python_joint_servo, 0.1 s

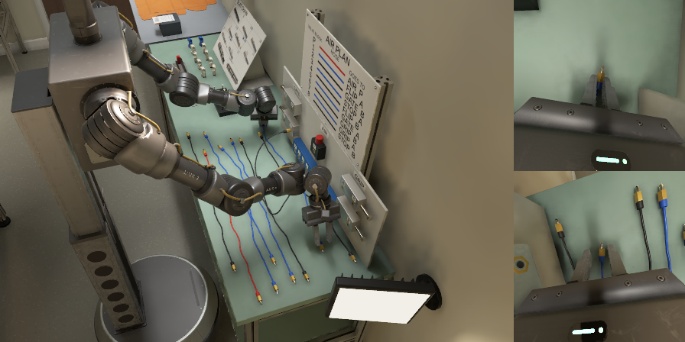R joints 37 4 -31 48 58 -88 54, 596 -337 47, 0 -42 -91, -100 0 0, 30. L joints 32 7 -29 54 24 -82 71, 612 317 15, 11 39 -91, 96 -27 0, 11. Torso joints 940. Base. Camera 146 -1047 1177, 22 67 -71, 95 -31 0
right.servo_j([0.644, 0.074, -0.536, 0.838, 1.007, -1.534, 0.947])
right.gripper.move(0.030)
left.servo_j([0.566, 0.122, -0.501, 0.934, 0.424, -1.429, 1.246])
left.gripper.move(0.011)
torso.move(0.940)
base.move(0.000, 0.000, 0.000)

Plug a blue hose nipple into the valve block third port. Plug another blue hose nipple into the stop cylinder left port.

right.servo_j([0.640, 0.039, -0.472, 0.782, 0.953, -1.467, 0.982])
left.servo_j([0.567, 0.120, -0.498, 0.929, 0.422, -1.424, 1.246])
left.gripper.move(0.000)
